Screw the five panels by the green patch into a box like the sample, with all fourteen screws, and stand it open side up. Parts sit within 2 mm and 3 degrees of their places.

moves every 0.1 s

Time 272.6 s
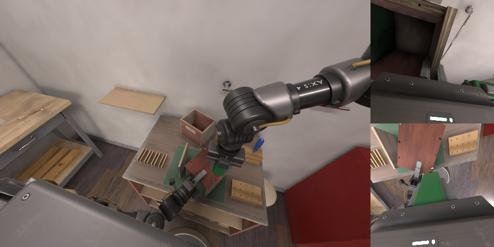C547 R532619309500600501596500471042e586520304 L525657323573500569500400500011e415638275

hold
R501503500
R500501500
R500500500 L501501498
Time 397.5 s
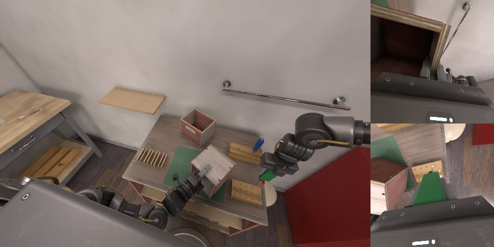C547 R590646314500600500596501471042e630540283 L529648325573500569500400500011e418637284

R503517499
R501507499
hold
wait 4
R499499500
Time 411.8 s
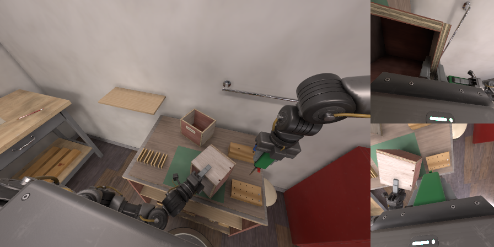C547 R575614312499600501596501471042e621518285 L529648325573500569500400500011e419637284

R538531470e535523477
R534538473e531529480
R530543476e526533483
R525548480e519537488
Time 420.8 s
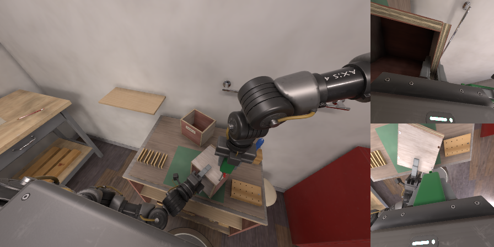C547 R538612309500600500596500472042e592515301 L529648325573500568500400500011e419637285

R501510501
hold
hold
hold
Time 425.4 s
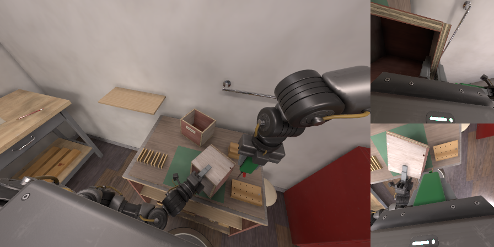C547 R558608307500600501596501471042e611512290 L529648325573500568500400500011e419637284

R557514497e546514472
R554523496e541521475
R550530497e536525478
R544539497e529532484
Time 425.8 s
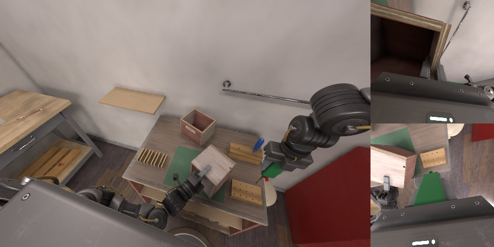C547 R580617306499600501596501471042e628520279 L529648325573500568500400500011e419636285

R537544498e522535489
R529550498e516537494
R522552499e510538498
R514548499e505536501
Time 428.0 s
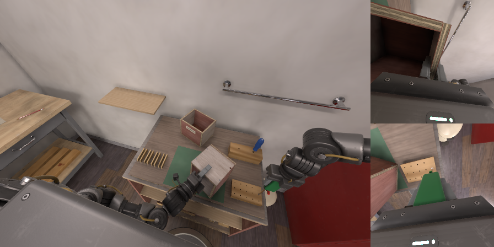C547 R595652305500600501596500471042e637549276 L529648325573500568500400500011e419636286

R501504500
R501498499
R501488499
R500475500
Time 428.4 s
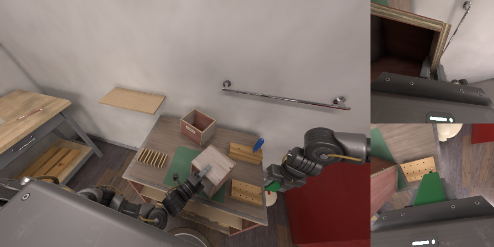C547 R595649305500600501596501471042e637548275 L529648325573500568500400500011e419636285

R497460501
R494451502e499464497
R491445504e496458498
R487442506e493457499
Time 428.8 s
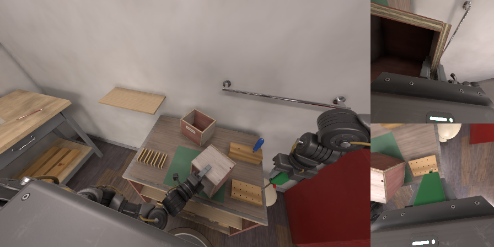C547 R593630306499600501596501471042e637535274 L529648325573500568500400500011e419636285

R482443508e487459503
R475446510e481462508
R468452514e474465514
R461459516e468469519
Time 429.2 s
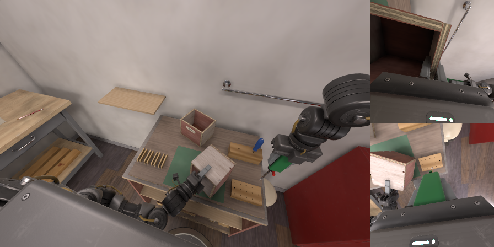C547 R582609311500600501596500471042e630519277 L529648325573500568500400500011e419636285

R455470519e463477524
R450479521e459484528
R449490522e456492530
R452498521e458497528
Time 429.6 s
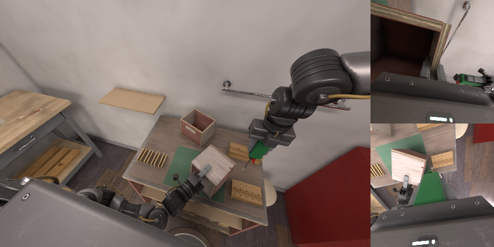C547 R562602319500600501596500471042e614512288 L529648325573500568500400500011e419636285

R462502515
R475502510
R489502505
hold
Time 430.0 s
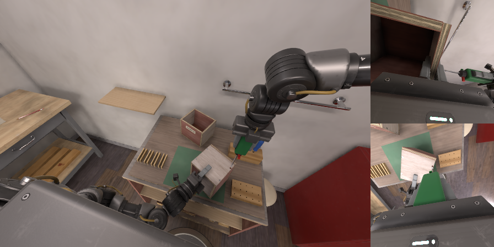C547 R553603323500600501596500471042e604513294 L529648325573500568500400500011e419636285

hold
R501499499
hold
hold
hold
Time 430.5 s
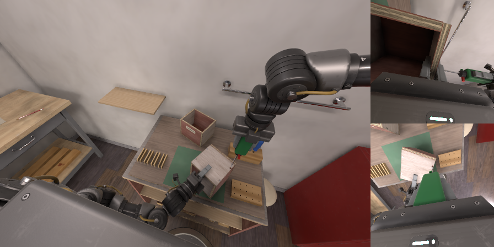C547 R553603322500600501596501471042e604513294 L529648325573500568500400500011e419636285

R500501500
R500503500
R500506499
R501509499
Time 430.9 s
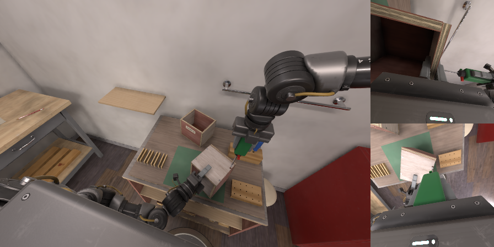C547 R553605322500600501596501471042e604514295 L529648325573500568500400500011e419636285

R501510500
R501510500
R500508500
R500506500
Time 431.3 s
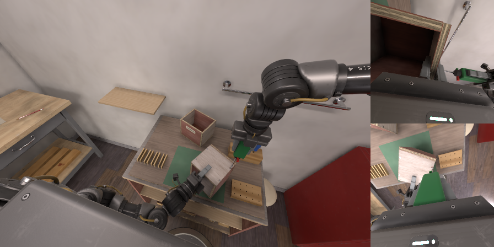C547 R553609322500600501596501471042e604517296 L529648325573500568500400500011e419636285

hold
R500502500
hold
hold
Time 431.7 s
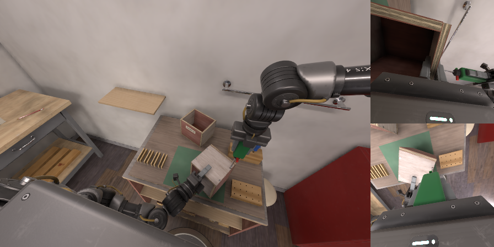C547 R553610323500600501596501471042e604518296 L529648325573500568500400500011e419636285

R501502500
R501503500
hold
R500504500
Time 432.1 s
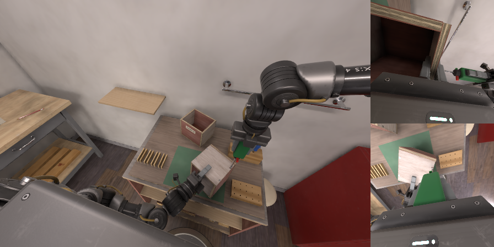C547 R553610323500600501596500471042e604518297 L529648325573500568500400500011e419636285

hold
R501505501
hold
hold
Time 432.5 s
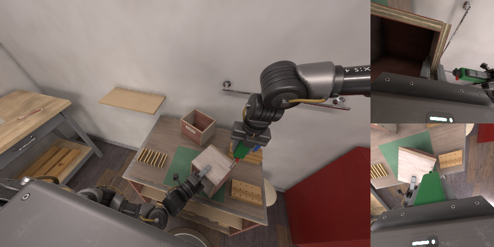C547 R553610323500600501596500472042e604518297 L529648325573500568500400500011e419636286

hold
R500505500
R500506501
R500507501 L500501501
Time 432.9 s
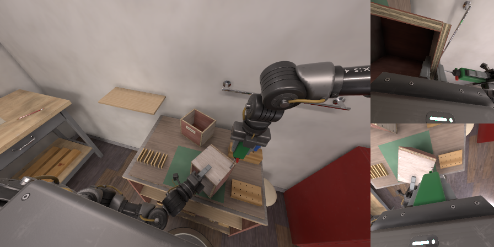C547 R553610323500600501596500472042e604518297 L529648325573500568500400500011e419636286

R501508501
R501509501
R501510501
hold
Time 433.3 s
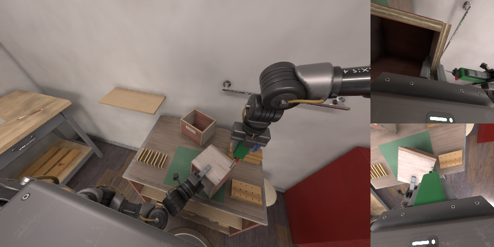C547 R553610323500600501596500472042e604518297 L529648325573500568500400500011e419636286

hold
R501510501
hold
hold
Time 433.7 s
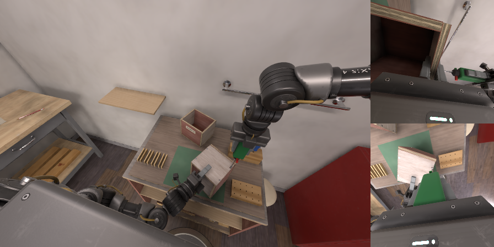C547 R553611323500600501596500472042e604519297 L529648325573500568500400500011e419636286

R501510502
hold
hold
R501510501
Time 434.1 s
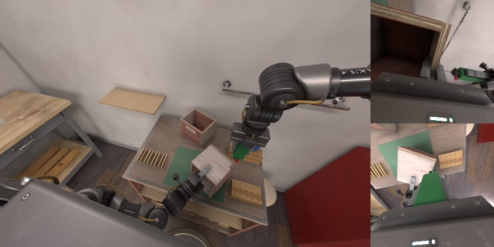C547 R553611323500600500596500472042e604519297 L529648325573500568500400500011e419636286

hold
hold
hold
R501509501
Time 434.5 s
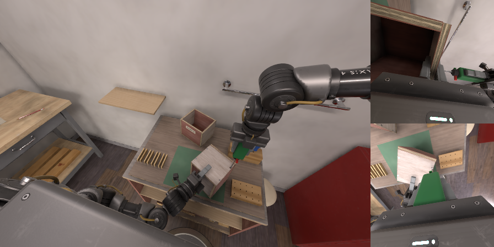C547 R553611323500600501596500472042e604519298 L529648325573500568500400500011e419636286

R501509501
R501510501
hold
hold
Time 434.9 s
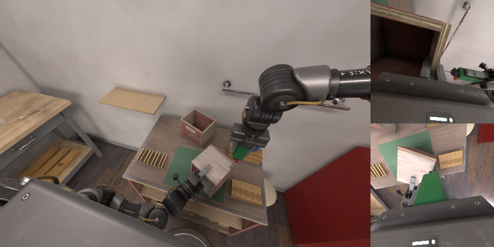C547 R553612323500600501596500472042e604520298 L529648325573500568500400500011e419636286

hold
R501510502
hold
hold
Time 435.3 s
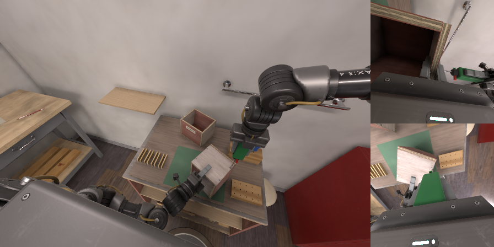C547 R553612323500600500596500472042e604520298 L529648325573500568500400500011e419636286

R501510501
hold
R501510501
hold
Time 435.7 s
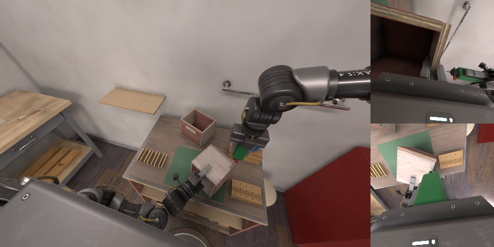C547 R553612323500600501596500472042e604520298 L529648325573500568500400500011e419636286

R501510501
hold
R501510501
R501510502
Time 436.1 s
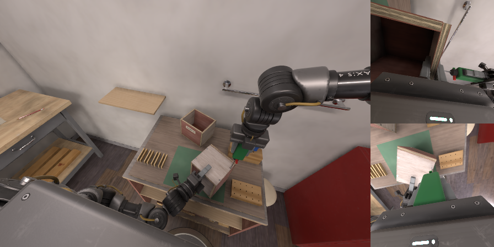C547 R553613323500600501596500472042e604520298 L529648325573500568500400500011e419636286

R501510502
hold
R501511501
hold
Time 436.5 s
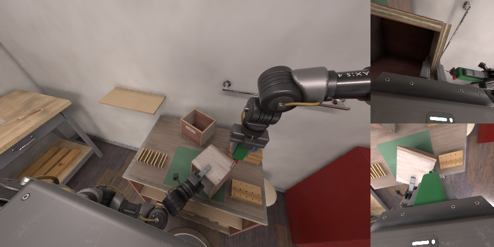C547 R553613323500600500596500472042e604520298 L529648325573500568500400500011e419636286

hold
hold
R501511502
hold
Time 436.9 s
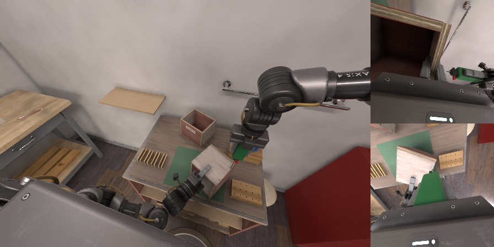C547 R553613323500600501596500473042e604520298 L529648325573500568500400500011e419636286

R501511501
R501511501
hold
R501511502
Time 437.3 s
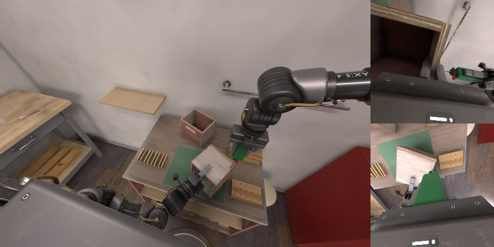C547 R553613323500600501596500473042e604521298 L529648325573500568500400500011e419636286

hold
R501512501
hold
hold
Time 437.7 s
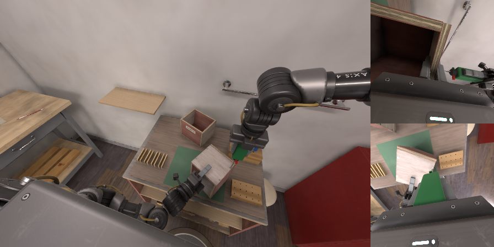C547 R553614323500600501596500473042e604521298 L529648325573500568500400500011e419636286

hold
hold
hold
hold
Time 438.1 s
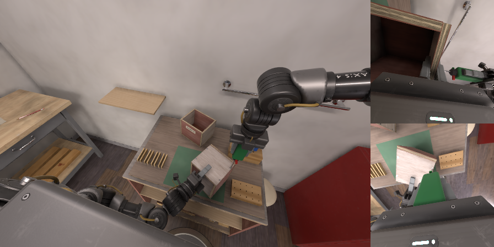C547 R553614323500600501596500473042e604521298 L529648325573500568500400500011e419636286

hold
hold
hold
hold
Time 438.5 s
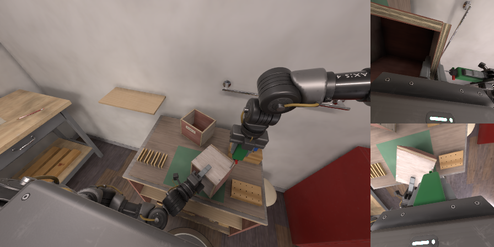C547 R553614323500600501596500473042e604521298 L529648325573500568500400500011e419636286

hold
hold
hold
hold
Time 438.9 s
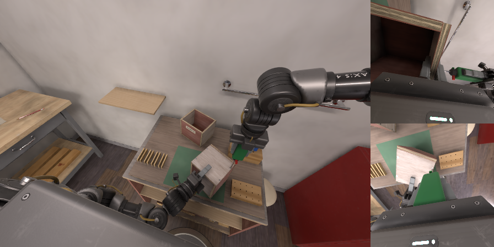C547 R553614323500600501596500473042e604521298 L529648325573500568500400500011e419636286

hold
R501509501
R501506501 L500501500
R501502500
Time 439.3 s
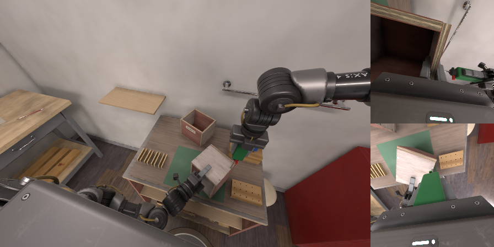C547 R553614323500600501596500473042e604521298 L529648325573500568500400500011e419636286

R500500500
hold
hold
R500504500
